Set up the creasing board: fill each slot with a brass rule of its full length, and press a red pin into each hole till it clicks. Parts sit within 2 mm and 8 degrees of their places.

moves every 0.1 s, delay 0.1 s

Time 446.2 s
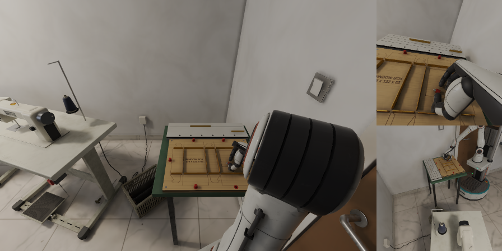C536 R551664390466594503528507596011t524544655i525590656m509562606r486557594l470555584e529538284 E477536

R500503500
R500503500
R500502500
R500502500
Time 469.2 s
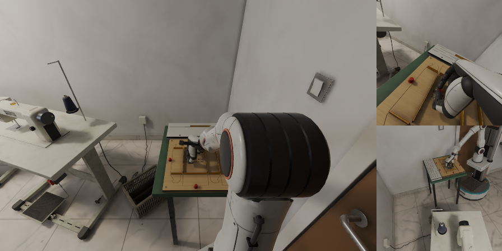C536 R498665400475597497492501600000t525551655i526579657m509562597r485558587l470557579e523539288 E477536

R501502499
R501502499
R500502500
R500502500
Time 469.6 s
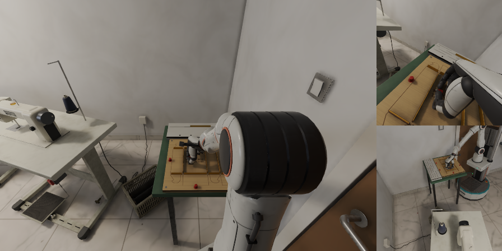C536 R498666400475597497492501600000t524550655i526579657m509562597r485558586l469557578e523539289 E477536

R500503499
R500503499
R500499500
hold
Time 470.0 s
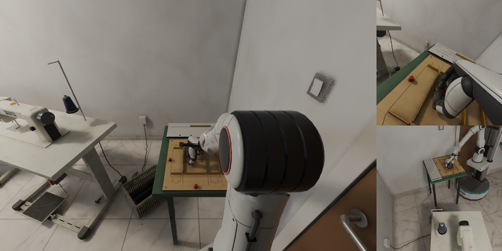C536 R498667400475597498492500600000t524551654i526579657m509562597r485558586l469557578e523539289 E477536

R500499499
hold
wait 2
Ri500498499
Rt500501500i500499500
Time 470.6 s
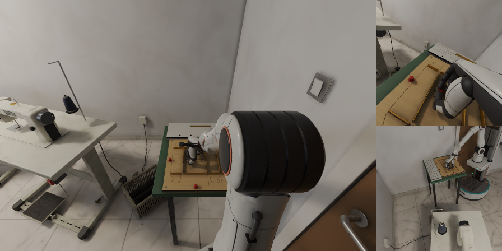C536 R498666400476597497492501600000t524550654i526579657m509562597r485558586l469557578e523539289 E477536

Rt500499500i500501500
Rt500498500i500502500
Rt500497500i500503500
Rt500497500i500503500
